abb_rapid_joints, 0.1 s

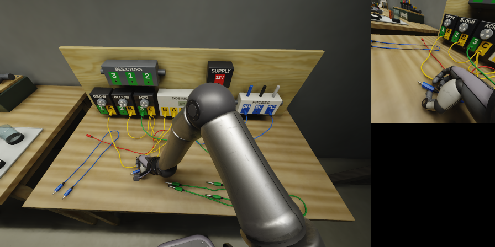R joints 119 -9 25 112 -14 35 28, 433 124 4, -11 55 -83, 98 20 0, 13, tips 14 22 90, 14 57 92, 6 36 62, -8 34 55. Torso joints 711. Base. Head -12 48. Camera 128 -17 603, 66 -14 -74, -21 -98 0
MoveAbsJ [119.3,-8.7,24.6,112.3,-14.4,34.6,28.1], vmax, fine, tool0;
g_MoveTo 12.7;
Set_thumb [13.7,21.6,90.3];
Set_index [14.1,57.5,91.9];
Set_middle [5.5,36.2,61.9];
Set_ring [-8.3,34.2,55.2];
Set_torso [711.4];
Set_base [0.0,0.0,0.0];
Set_head [-12.0,47.9];

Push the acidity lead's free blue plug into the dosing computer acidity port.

MoveAbsJ [118.5,-9.1,24.4,111.8,-14.4,35.0,28.0], vmax, fine, tool0;
g_MoveTo 12.6;
Set_thumb [13.0,21.4,90.3];
Set_index [13.9,58.3,91.9];
Set_middle [5.5,36.5,61.8];
Set_ring [-8.4,34.2,55.3];
